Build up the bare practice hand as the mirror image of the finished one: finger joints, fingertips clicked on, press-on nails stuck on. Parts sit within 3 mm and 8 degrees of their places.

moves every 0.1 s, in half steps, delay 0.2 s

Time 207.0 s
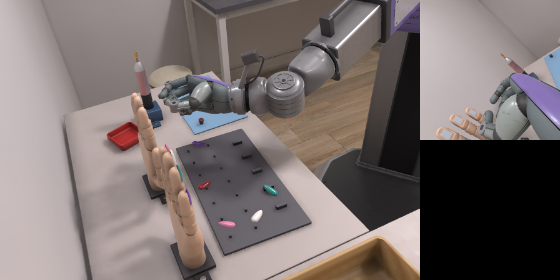C538 R471592399410506458458508591002t517533604i518564605m506537586r492532578l482532570e546585410

R520524513504512462500
R520526513504512462500
R518526513506512462500
R516526513506512462500
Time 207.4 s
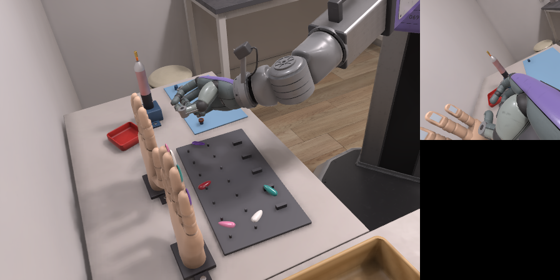C538 R476599401411531466470515594002t517533604i518564605m506537586r492532578l482532570e548577408

R516526513504512462500
R516526513504512462500
R516528513504514462500
R514528512506514462500
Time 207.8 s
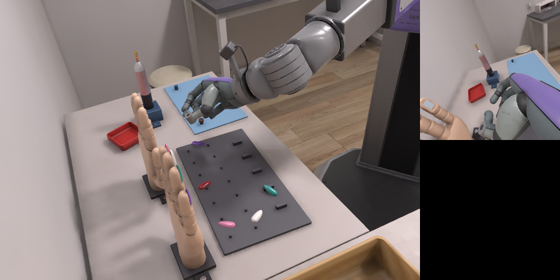C538 R480605404420554475482518597002t517533604i518564605m506537586r492532578l482532570e546572406

R512530512506512462500
R512530512504512462500
R512530512504512462500
R510530512504512462500
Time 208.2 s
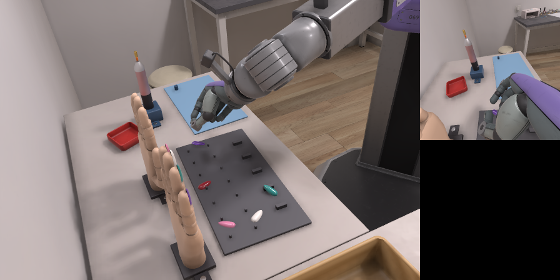C538 R483612407435574484496518598002t517533604i518564605m506537586r492532578l482532570e540569403

R508532511506512462500
R506530511505512464500
R504528511503512468500
R503524509502510472500
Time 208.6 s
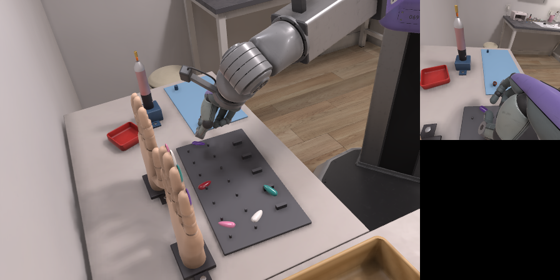C538 R486620409456589491509514599002t517533604i518564605m506537586r492532578l482532570e530569401

R499518506503506480500
R497510504502504488500
R499504504501502494500
R500500502
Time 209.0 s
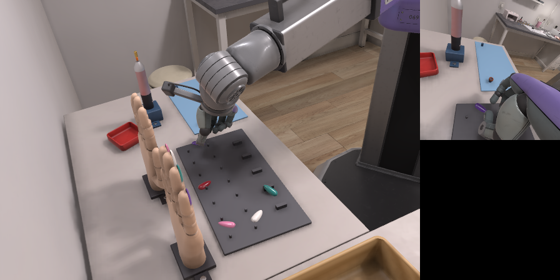C538 R487625411471596496516510598002t517533604i518564605m506537586r492532578l482532570e521571400

hold
hold
R502498502501498508500t500499500i500501500
R504498503501496518500t500495501i499504500
R506496501501494522500t500492501i499507500
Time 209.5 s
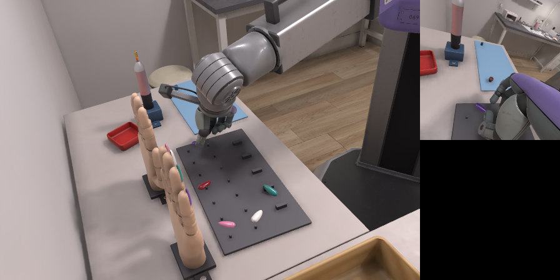C538 R486625411473596496517509598002t517533604i518564605m506537586r492532578l482532570e519571399

R504496501501492522500t500490502i499510500
R504496501502492525500t499489502i499511500
R504496503502492527500t498489503i498511504
R506496501501490531500t497488507i498510508
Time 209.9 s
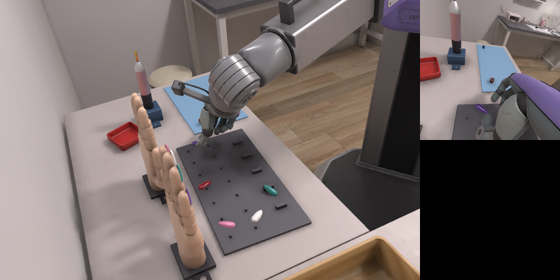C538 R487624411460592495512510599013t518525605i517570605m506537586r492532578l482532570e526573400

R506496503501486536500t498488511i498511512
R506496503498482538500t500490512i499509512
R506494503496480538500t500494508i500505508
R506494503497480536500i501502504
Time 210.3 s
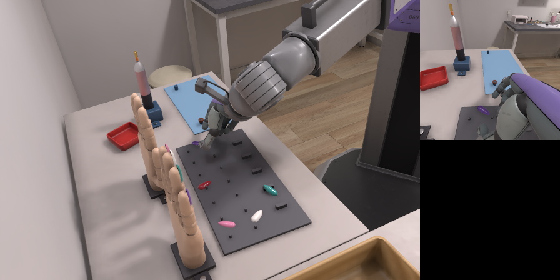C538 R487624411442581493502511599035t515511613i515584613m506537586r492532578l482532570e537577402

R504494503495478534500
R503496505493476531500
R503496507493476531500
R503494507491474531500
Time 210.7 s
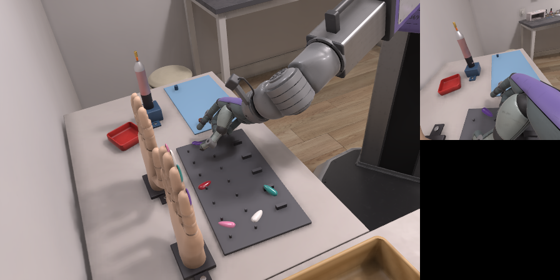C538 R487622411425564481485512598043t515505621i515590621m506537586r492532578l482532570e549583409

R501494504490470527500
R501492504489468523500
R499492506487466520500
R499492506485464516500
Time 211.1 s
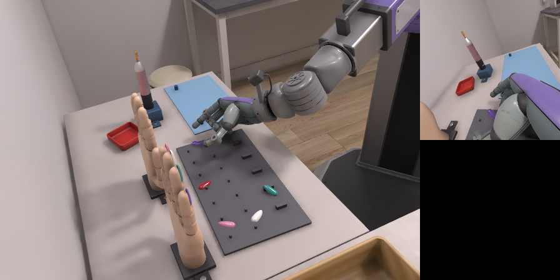C538 R487621411419546463464512593043t515505621i515590622m506537586r492532578l482532570e557589419

R499492504484464512500
R499490504485462506500
R497488504486462502500
R495488503488462496500
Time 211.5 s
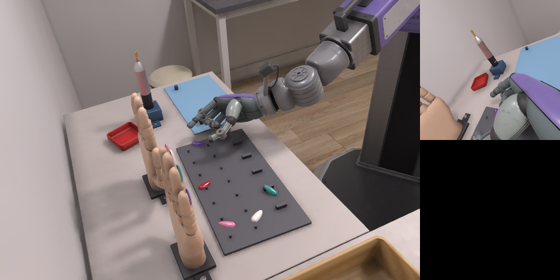C538 R487619410427532440441515579043t515505621i515590622m506537586r492532578l482532570e560592432

R496490501489464492500
R496490501494470489500
R496490499496476489500
R498490500500480488500
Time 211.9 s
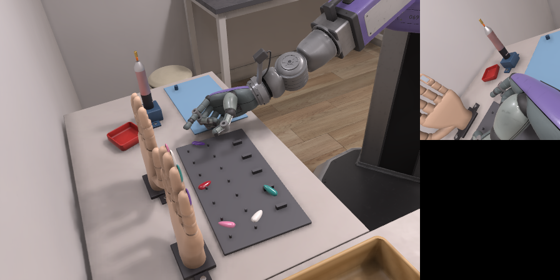C538 R487617410446527420423523559043t515505621i515590622m506537586r492532578l482532570e557590444

R498490498502480486500
R497488495505476479500
R497488493508474473500
R497490491512476472500
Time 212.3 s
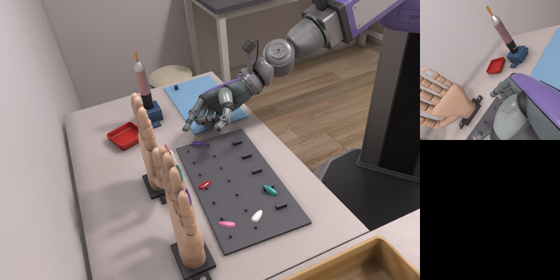C538 R487615409462530412417531546043t515505621i515590622m506537586r492532578l482532570e552586450

R498492490519480470500
R498494490523484469500
R500494490525490469500
R500496490527494470500
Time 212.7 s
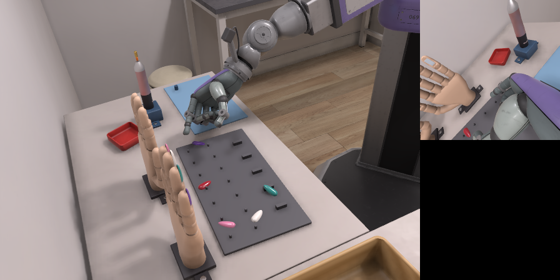C538 R488614407484543411418544536043t515505621i515590622m506537586r492532578l482532570e543577451

R500500490530496472500
R500502490532500474500
R500500490534504477500
R500500490535508479500
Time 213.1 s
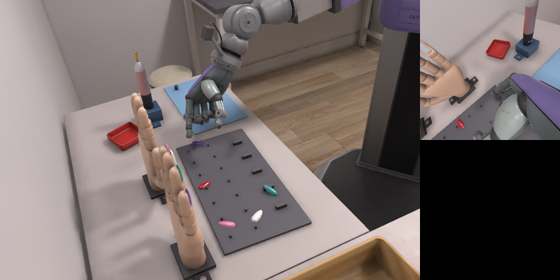C538 R488614406499561421426553542043t515505621i515590622m506537586r492532578l482532570e535567445

R499502492535510481500
R501502492535512483500
R501502492535512485500
R501504492536514487500
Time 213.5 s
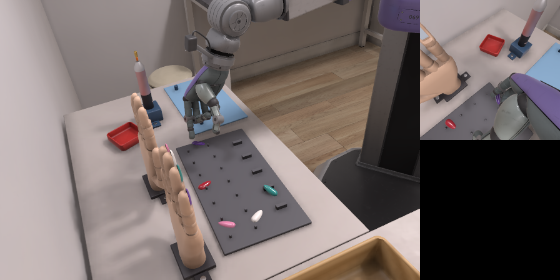C538 R488615405506578437437551558043t515505621i515590622m506537586r492532578l482532570e528561433

R501504492536516489500
R501504492536518491500
R501504494533518493500
R501502494531516497500
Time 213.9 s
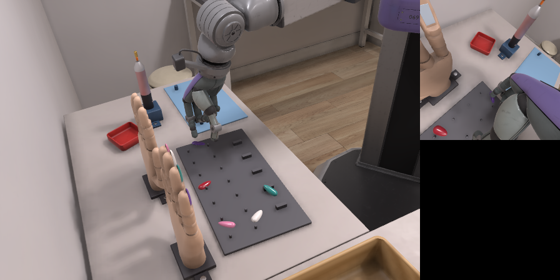C538 R488617404508590458448540576043t515505621i515590622m506537586r492532578l482532570e523559418

R501502496527512498500
R502502498520510499500
R502502498514508500500
hold
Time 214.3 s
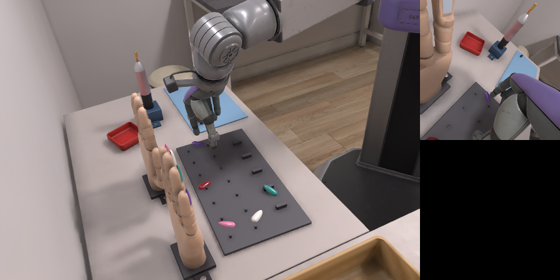C538 R488618403507597478458523588043t515505621i515590622m506537586r492532578l482532570e520560406

hold
R500498502
hold
hold
R500506502
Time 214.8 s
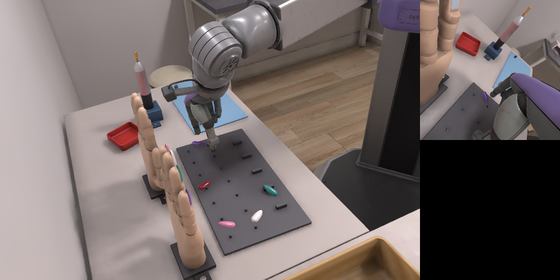C538 R488618403506598484462518591043t515505621i515590622m506537586r492532578l482532570e520562402

R499518504500500498500
R499524504
R502524502
R502520500
R502514500
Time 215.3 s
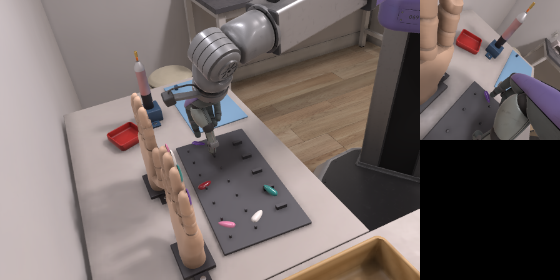C538 R488621404507598484462518591043t515505621i515590622m506537586r492532578l482532570e519564402

R500508502
R500504502
R506504501
R512502502
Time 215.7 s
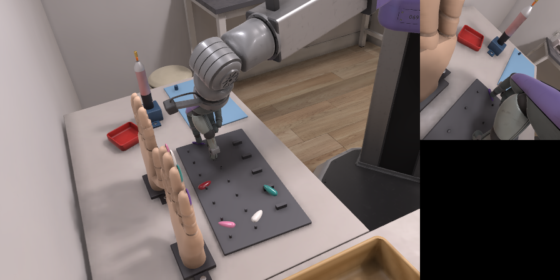C538 R488624404507598484462518591043t515505621i515590622m506537586r492532578l482532570e519567402

R520500503
R524498504
R528498502
R528498502
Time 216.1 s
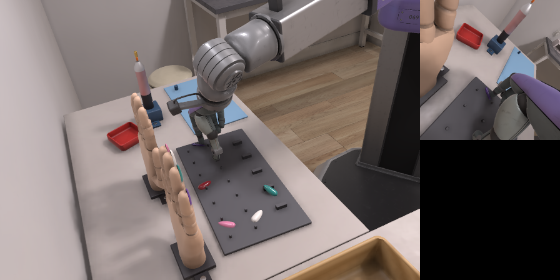C538 R490625404507598484462518591043t515505621i516590622m506537586r492532578l482532570e521567403

R528498502
R528498502
R524500502
R518500503
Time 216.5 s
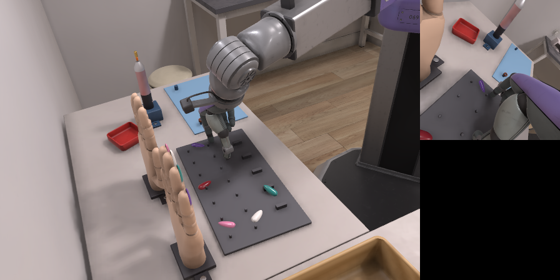C538 R496625404507598484462518591043t515505621i516590622m506537586r492532578l482532570e526567403

R510498501
hold
R502498502i499500499
hold
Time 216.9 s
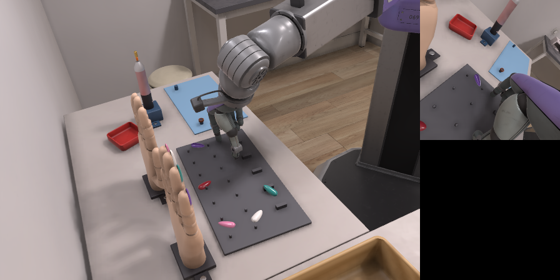C538 R499625404507598484462518591043t515505621i516590622m506537586r492532578l482532570e530567404

hold
hold
hold
hold
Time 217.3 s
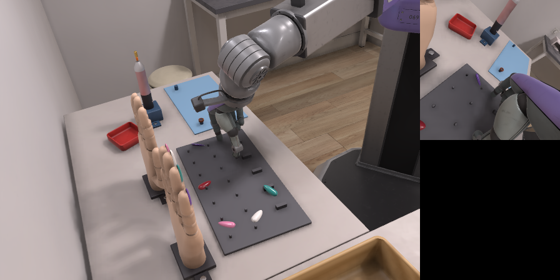C538 R500625405507598484462518591043t515505621i515590621m506537586r492532578l482532570e530567404

hold
hold
hold
hold
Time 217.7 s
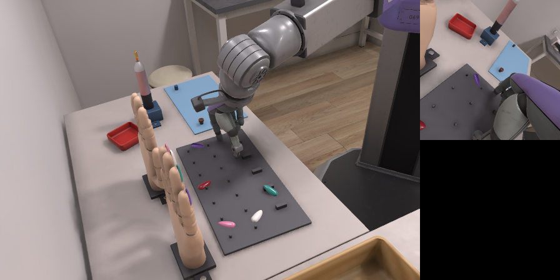C538 R500625404507598484462518591043t515505621i515590621m506537586r492532578l482532570e530567404

hold
hold
hold
hold
